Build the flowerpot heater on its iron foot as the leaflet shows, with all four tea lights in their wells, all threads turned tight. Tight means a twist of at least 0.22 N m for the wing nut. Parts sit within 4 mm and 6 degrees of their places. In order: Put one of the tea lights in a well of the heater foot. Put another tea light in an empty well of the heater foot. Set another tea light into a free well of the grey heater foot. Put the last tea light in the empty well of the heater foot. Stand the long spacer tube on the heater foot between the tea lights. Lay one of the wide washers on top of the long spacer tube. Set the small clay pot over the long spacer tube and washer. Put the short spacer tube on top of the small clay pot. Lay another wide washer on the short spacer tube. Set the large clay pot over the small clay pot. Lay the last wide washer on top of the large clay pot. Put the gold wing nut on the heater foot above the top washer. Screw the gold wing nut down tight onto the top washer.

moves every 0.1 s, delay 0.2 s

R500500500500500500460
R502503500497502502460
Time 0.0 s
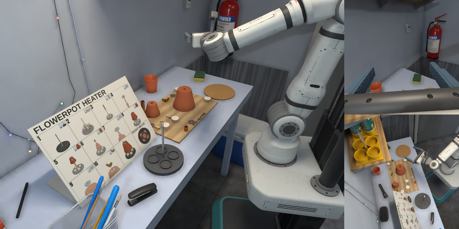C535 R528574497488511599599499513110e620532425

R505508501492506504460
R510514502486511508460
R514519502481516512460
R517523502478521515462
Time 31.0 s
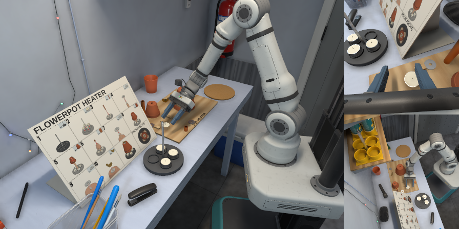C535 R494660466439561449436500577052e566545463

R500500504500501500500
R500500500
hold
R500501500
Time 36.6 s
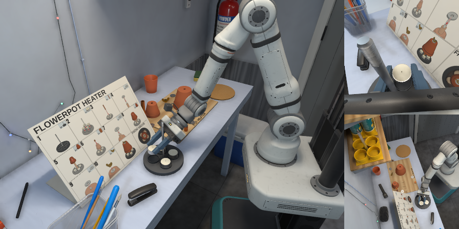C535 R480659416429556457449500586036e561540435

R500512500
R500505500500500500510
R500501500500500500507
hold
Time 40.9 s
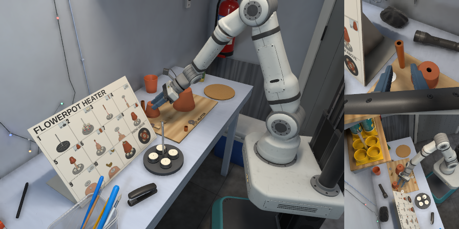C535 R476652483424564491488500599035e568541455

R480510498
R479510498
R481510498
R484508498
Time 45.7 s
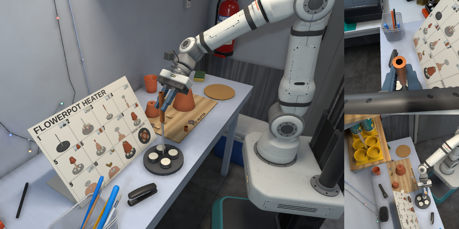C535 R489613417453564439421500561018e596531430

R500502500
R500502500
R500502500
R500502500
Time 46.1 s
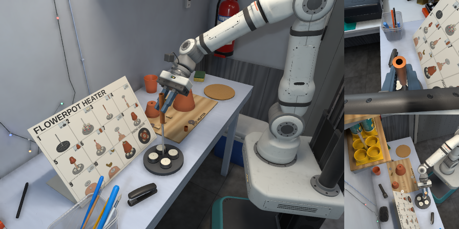C535 R489614417453564439421500561018e595531430

hold
hold
hold
R500506501
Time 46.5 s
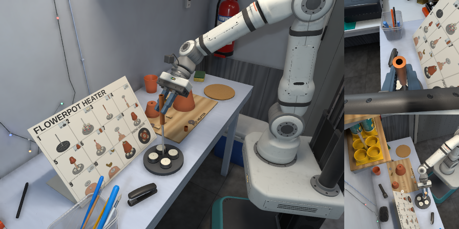C535 R489615416453564439421500561018e595531431

R500515501
R500525500
R500530500
R500532500
R501533500
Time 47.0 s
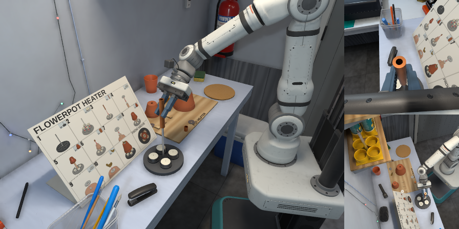C535 R489621417453564439421500561018e591532431

R501533500
R501533500
R500532501
R500532501
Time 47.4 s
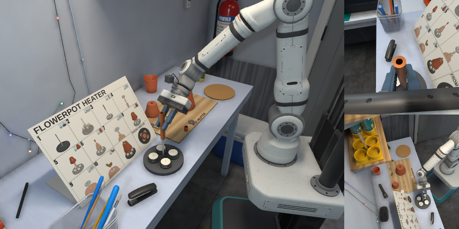C535 R489634416453564439421500561018e582533434

R500532500
R500532500
R500527500
R501521500
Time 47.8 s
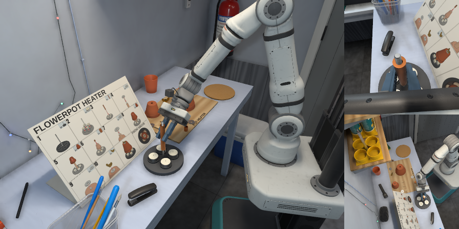C535 R489648417453564439421500561018e572537437

R501512500
R500505500500500500512
R500501500
hold
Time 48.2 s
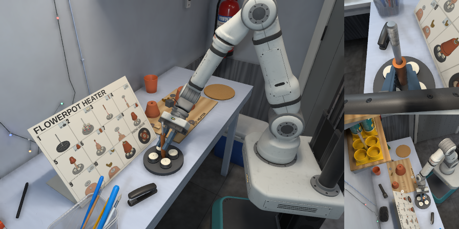C535 R489657417453564439421500561018e564540440

hold
hold
hold
hold
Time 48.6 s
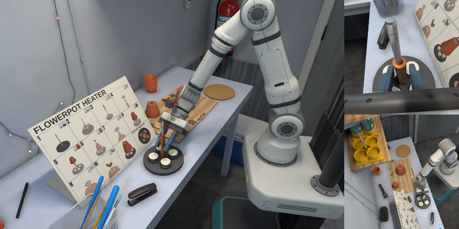C535 R489657417453564439421500561030e563540440

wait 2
R504495505
R508490510
R514489520500501500500
R518494528500502500513
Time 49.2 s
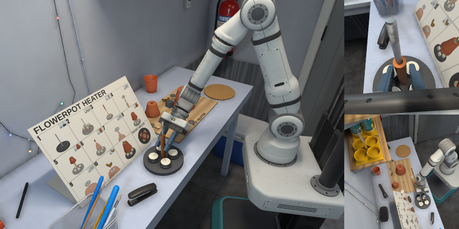C535 R489657417453564439421500561030e564540440

R519500540501505499500
R519504548502507498500
R517505552502509498500
R516505554503511497500
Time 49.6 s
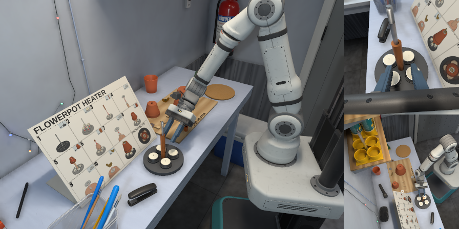C535 R496654429451564441423500564040e570538443

R516505555503512497500
R516505555503511497500
R516505555503511497500
R516505555503511497500
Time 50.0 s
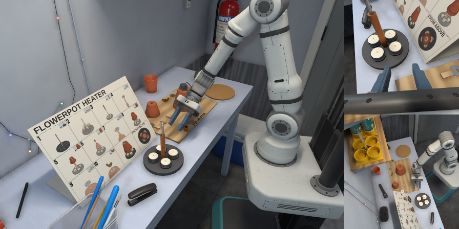C535 R502656450446568451433500574043e575538450

R520506552502512497500
R525508547502511497500
R532510533502509497500
R536511519502508497500
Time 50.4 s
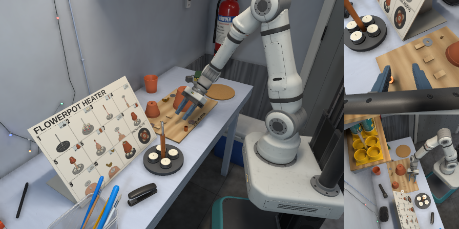C535 R509658473441571462445500584043e578539457

R532510507
R523508502501502499500
R511505500
hold
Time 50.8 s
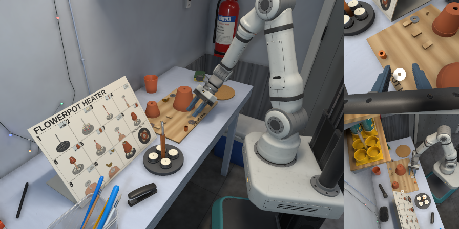C535 R522662482440574470455500589043e583539461

hold
hold
R498504499
R495509497
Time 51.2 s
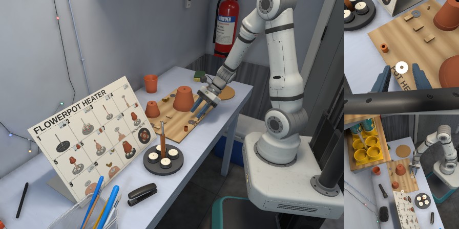C535 R525664482440574470455500589043e584539461

R492514496
R491515495
R492515496
R494512497
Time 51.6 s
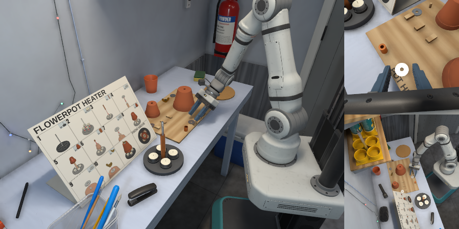C535 R523668481440574470455500589043e581540464

R496508498
R498504499499500501478
hold
R499501500500500500500
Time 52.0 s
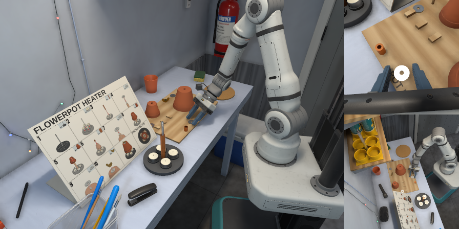C535 R521672480440574470455500589042e577543467

hold
hold
hold
hold
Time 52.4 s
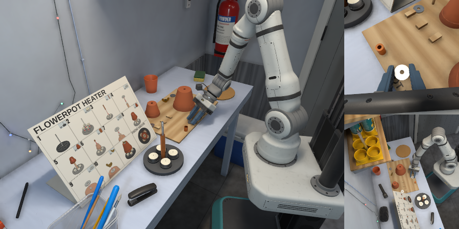C535 R520672480440574470455500589028e577543468

R500501500500500499490
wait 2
R499493500
R496484499
R487473495
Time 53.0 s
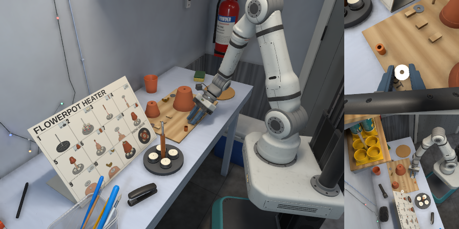C535 R520672480440574470455500589028e577543468

R478466490500498501500
R473462482500496501500
R473461474500494501500
R478463466500494500500
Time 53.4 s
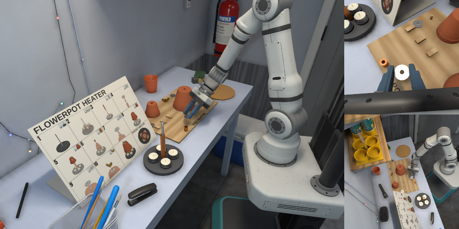C535 R514661477441574469453500588028e580539459

R483465460500494500500
R486466458500493500500
R487466457499493501500
R487466457499493501500
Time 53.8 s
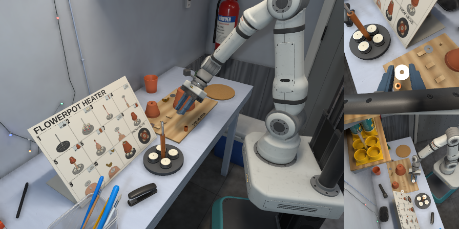C535 R506646462444575464446500584028e586534444

R487467457499493500500
R486468456500493500500
R484470456499493500500
R482474455499493501500
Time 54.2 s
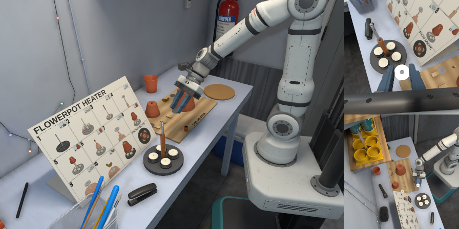C535 R501632444448574459438500578028e595531433

R480480456499494501500
R481486461
R483491468500498500500
R489499479
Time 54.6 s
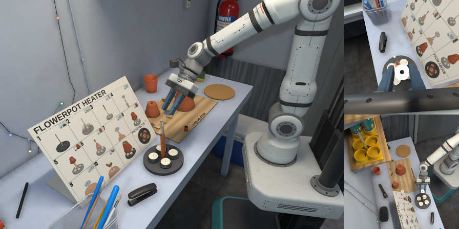C535 R494623426451574454431500573028e599531430

R494506490
R498506497
hold
hold
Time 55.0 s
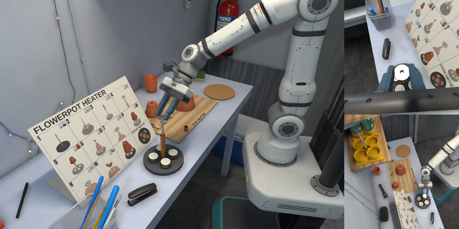C535 R490623418452574453431500572028e597531429

hold
R500501500
R500503500
R500505500500500499500
R500505500
R500504500
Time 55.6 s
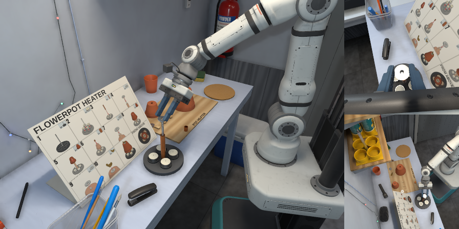C535 R490623418452574453431500572028e596531430

R501504500
R500503500
R500503500
R500503500
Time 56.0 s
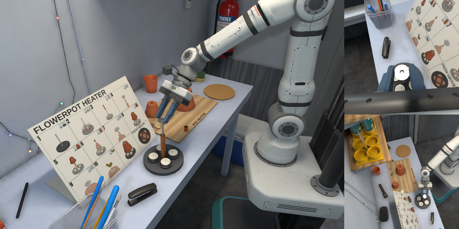C535 R490625418452574453431500572028e595531430

R500503500
R500503500
R500503500
hold
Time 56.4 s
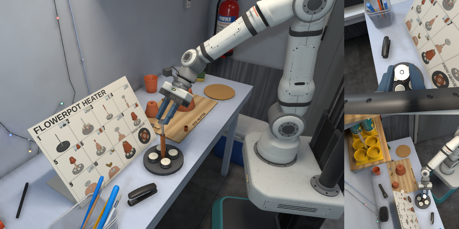C535 R490627418452574453431501572028e594531430

R500501500
hold
hold
hold
R500507500
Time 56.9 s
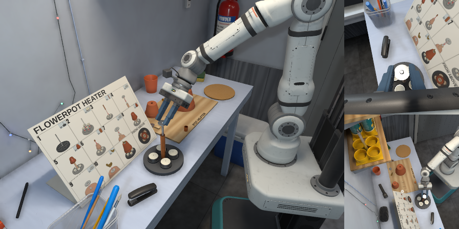C535 R490628418452574453431500572028e593531430

R500515500
R500522500501500500500
R500523500
R500523500
R500520501500500499500
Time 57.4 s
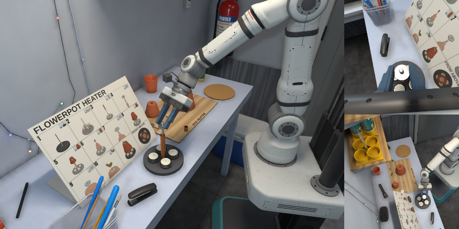C535 R490633418452575454431500572028e590532431

R500512501
R500505500500500500512
R500502500
hold
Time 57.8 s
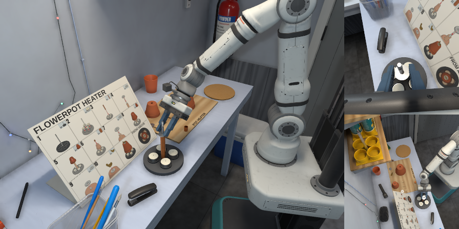C535 R490641418453575454431500572028e584533432

hold
hold
hold
R504494504
R509488510
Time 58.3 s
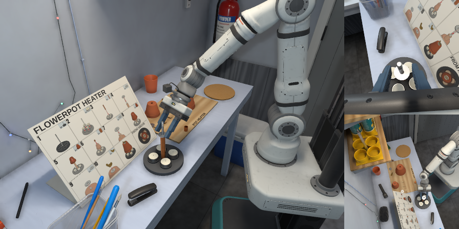C535 R490641418452575454431500572040e584533432

R515487523500501500500
R518492535500504500536
R515498547500509500500
R510503553499514501500
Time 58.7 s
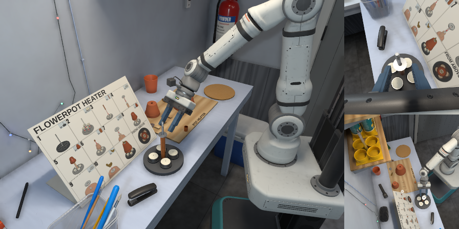C535 R494637425452575454431500573040e589532432

R499506557499517502500
R490508559499519502500
R484508559500520501500
R483508558500520501500
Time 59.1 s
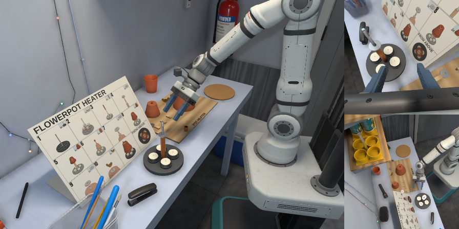C535 R496638446442573464447500585065e591532435

R482508558500519502500
R481510558500519502500
R480514557500520502500
R480518554500520502500
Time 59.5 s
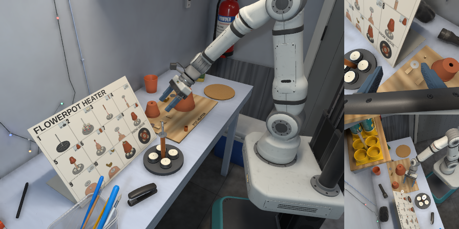C535 R489642470433572479471500596076e583534442

R480522549500517502500
R481523543501514502500
R484520532501509501500
R489515521
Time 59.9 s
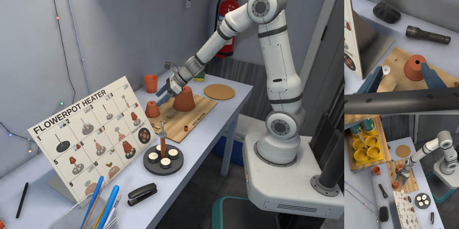C535 R481649491428570496495501600076e573539452

R494508511
hold
hold
hold
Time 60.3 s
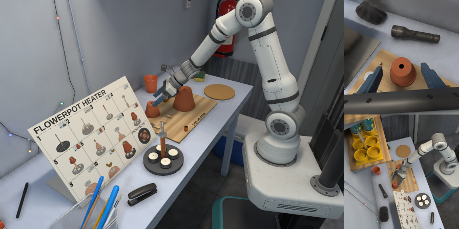C535 R477655498428569500501500600076e566543459

R497504500
R494509500
R491514500
R490516500
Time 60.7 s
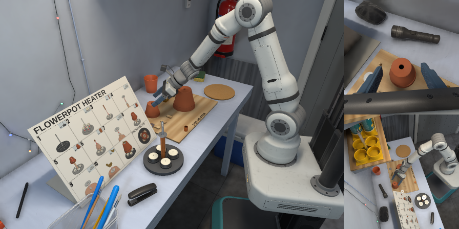C535 R476655498428569501501500600076e566544459

R490515500
R492512500
R495507500500501501500
R497503500500501501472
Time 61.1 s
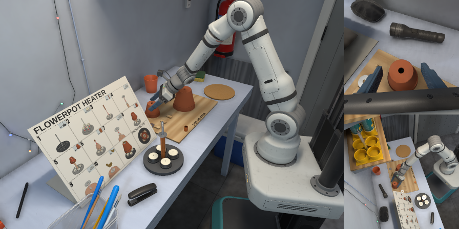C535 R472662498428569501501500600076e561547462

R499501500
hold
R501500500500500499500
hold
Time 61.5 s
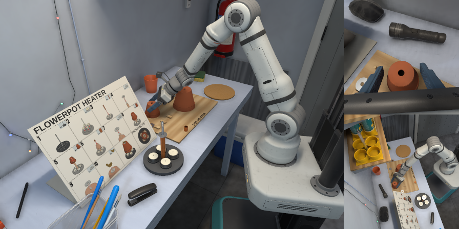C535 R471663498427569501502500600067e559549463

R500500500
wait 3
R500492499
R502483496500499500500
R507473486500498500500
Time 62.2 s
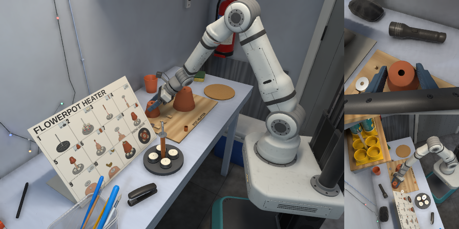C535 R471663498428569501502500600057e559549463

R513468475500496500500
R516464466500492500500
R518463461500488500500
R517463459500485500500
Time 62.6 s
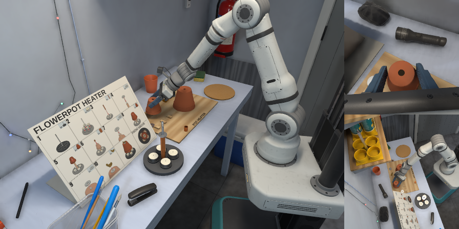C535 R473654493428569499499500600057e566543457

R516464457500484500500
R514465455500484500500
R512466453499484500500
R509467452499484500500
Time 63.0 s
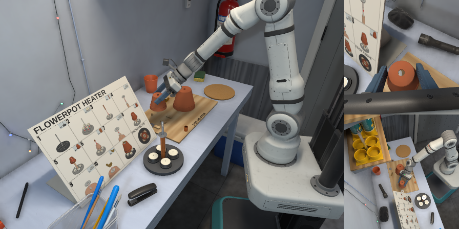C535 R481639477429569486480499598057e579535446

R507468451500484500500
R505469450500483500500
R504469449500483500500
R504469449499484500500
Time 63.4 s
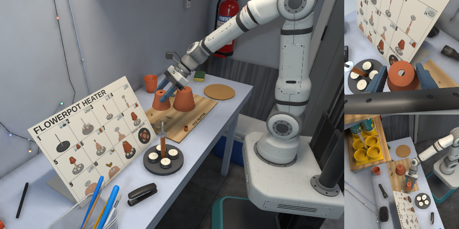C535 R485626458434569471460499592057e591532436

R505471449499484500500
R504478451499486500500
R502488454500488500500
R500506458500491500500
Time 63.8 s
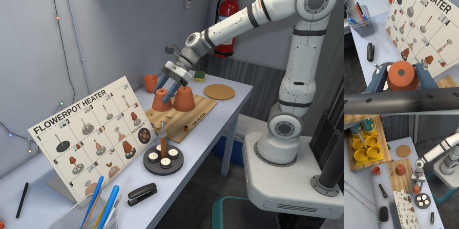C535 R488614437442570458441500580057e599531430

R500521463
R499533477499498500500
R500536489
R500532498
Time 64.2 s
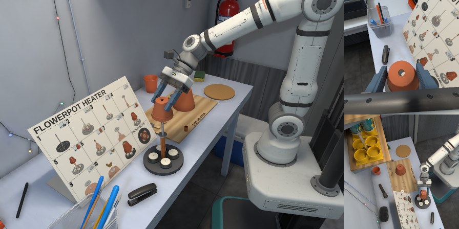C535 R489615420448570451431499572057e600531429

R500524500
R501512500
hold
hold
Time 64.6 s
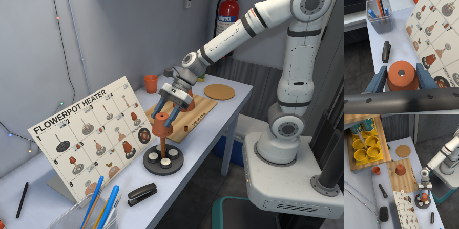C535 R489627417448569450430500572057e592531430

hold
R500500500
R500502500
R500504500
R499505500
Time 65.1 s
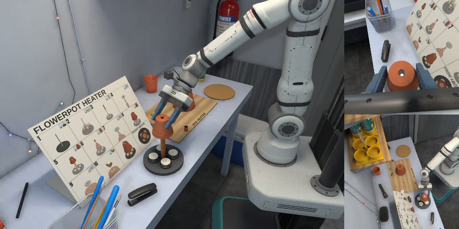C535 R489629417448569450430500572057e592531431

R500505500
R500506500
R500506500
R500505501
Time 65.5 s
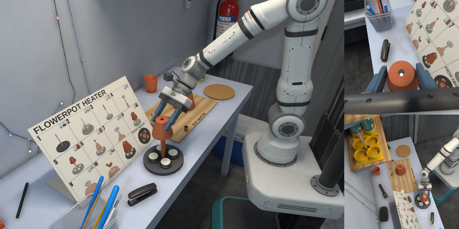C535 R488630417448569450430500572057e590532431

R501504500
R501503500
R500501500
hold
